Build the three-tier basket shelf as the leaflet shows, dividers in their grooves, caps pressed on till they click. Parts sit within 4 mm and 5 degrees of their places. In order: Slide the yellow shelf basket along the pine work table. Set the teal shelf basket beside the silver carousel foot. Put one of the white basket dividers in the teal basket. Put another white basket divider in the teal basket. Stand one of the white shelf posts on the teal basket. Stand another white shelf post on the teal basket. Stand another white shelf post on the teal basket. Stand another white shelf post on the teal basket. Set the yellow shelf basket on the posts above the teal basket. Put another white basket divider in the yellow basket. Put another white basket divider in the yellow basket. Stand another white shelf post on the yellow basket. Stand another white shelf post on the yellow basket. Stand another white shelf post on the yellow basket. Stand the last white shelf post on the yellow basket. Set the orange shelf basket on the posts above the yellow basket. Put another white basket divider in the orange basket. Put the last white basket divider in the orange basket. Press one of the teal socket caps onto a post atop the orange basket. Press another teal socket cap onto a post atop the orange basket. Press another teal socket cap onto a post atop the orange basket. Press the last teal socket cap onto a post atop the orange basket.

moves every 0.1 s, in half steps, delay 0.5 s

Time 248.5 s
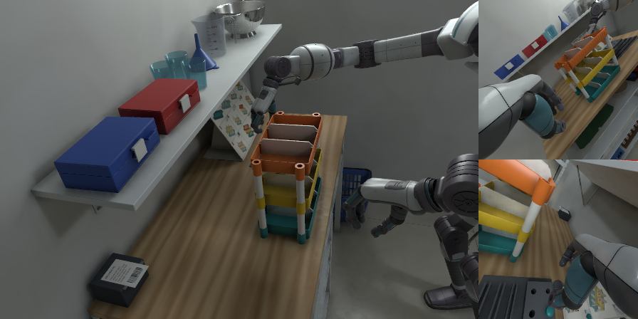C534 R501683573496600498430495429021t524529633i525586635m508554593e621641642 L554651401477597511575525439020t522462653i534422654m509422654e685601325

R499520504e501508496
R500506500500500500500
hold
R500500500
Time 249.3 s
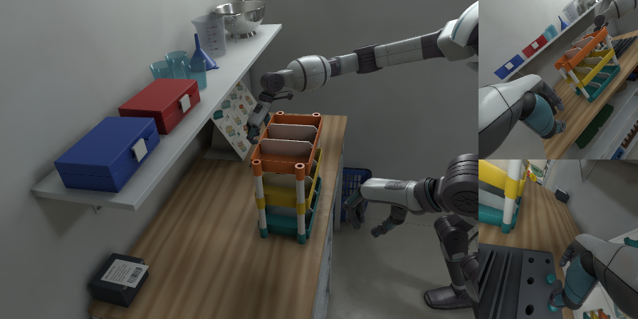C534 R496701587500600500426500433020t524530633i525586635m508554593e621644640 L554651401477597511575525439020t522462653i534422654m509422654e685601325

R503538499
R500538500t500504500i500497500
R500534500t500505500i500495500
R501524498i501495500
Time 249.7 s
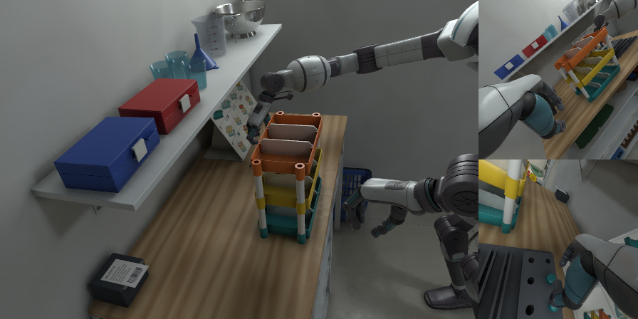C534 R497703587500600500426500433020t524530633i525586635m508554593e621645640 L554651401477597511575525439020t522462653i534422654m509422654e685601325

R500512500i501495500
Rt500502500i501495500
R500500500i500495500
Rt500503500i500495500
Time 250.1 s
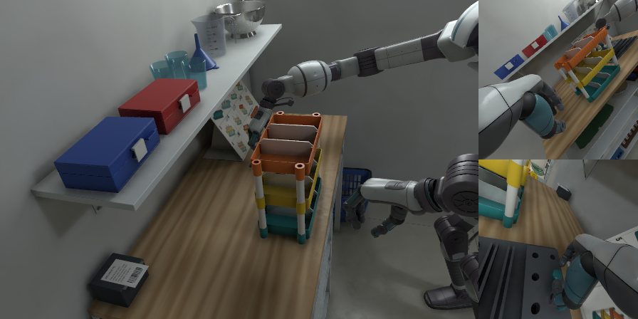C534 R497711587500600500426500433016t524533634i525584635m508554593e622648639 L553651401477597511575525439020t522462653i534422654m509422654e685601325

Rt500499499i500499499
Rt500501498i500498498m500500497
Rt501504498i501496498m501499496
R500496500
